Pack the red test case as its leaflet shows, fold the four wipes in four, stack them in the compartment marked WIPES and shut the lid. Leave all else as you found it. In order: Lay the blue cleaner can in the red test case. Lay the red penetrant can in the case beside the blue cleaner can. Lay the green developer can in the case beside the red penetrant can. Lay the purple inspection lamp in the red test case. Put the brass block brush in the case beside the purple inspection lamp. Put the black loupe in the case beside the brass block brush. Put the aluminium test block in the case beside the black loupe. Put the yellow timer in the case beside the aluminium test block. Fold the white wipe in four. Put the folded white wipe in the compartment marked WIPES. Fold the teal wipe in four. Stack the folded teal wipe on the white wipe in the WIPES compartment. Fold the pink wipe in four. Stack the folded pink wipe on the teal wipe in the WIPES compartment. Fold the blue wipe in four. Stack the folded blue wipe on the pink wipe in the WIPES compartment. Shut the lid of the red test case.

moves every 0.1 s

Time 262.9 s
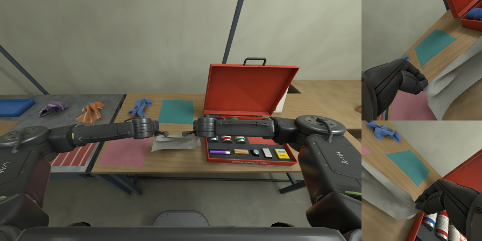C549 R519628338500600500497500600000t512534604i519542605m504541605r489538602l476540592e592570296 L469628337500600500502500400000t517461602i517455606m504468602r490461602l477460592e398574289 E500549

R501509518e492492507 L500508518
R500508519e492496506 L499508519
R500508520e492500505 L499508520500499500500
R500508520 L500508520
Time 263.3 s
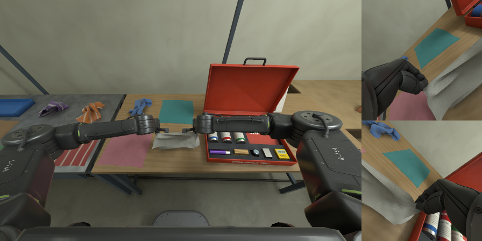C549 R519632345500600500497500600000t512534604i519542605m504541605r489538602l476540592e590568298 L469631344501600500502500400000t517461602i517455606m504468602r490461602l477460592e400574290 E500549

R500510520 L500510519
R500511519 L500512518
R500512518 L500513518
R501513517 L500513518
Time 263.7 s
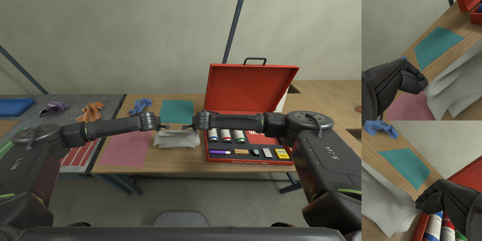C549 R519635352501600500497500600000t512534604i519542605m504541605r489538602l476540592e587570299 L469635351501600500503500400000t517461602i517455606m504468602r490461602l477460592e403576292 E500549

R500514516 L499513517
R501514517 L500513517
R500514517 L500514516
R500514517 L500514516
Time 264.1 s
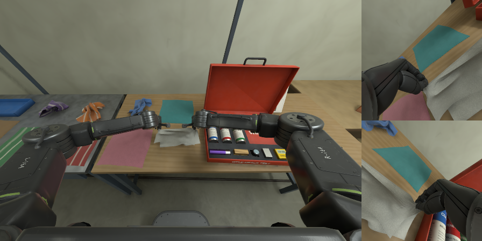C549 R519640358500600500497500600000t512534604i519542605m504541605r489538602l476540592e584572300 L469640357501600500503500400000t517461602i517455606m504468602r490461602l477460592e406578293 E500549

R500515516 L500515516
R500515515 L500515516
R500516515 L500516516
R500516515 L500516515
